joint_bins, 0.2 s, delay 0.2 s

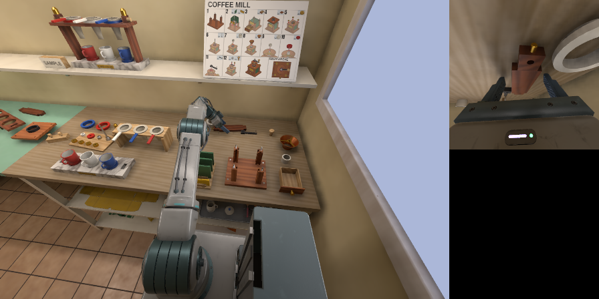R joints 84 73 7 39 -49 68 -84, 29 -755 880, -58 -21 -78, 36 -93 -1, 81. Torso joints 520. Base. Head -83 46. Camera -67 70 1533, 8 -69 -72, -99 -12 0

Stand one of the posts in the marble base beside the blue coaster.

128 130 128 124 129 130 128 95 128 128 128 128 128 128
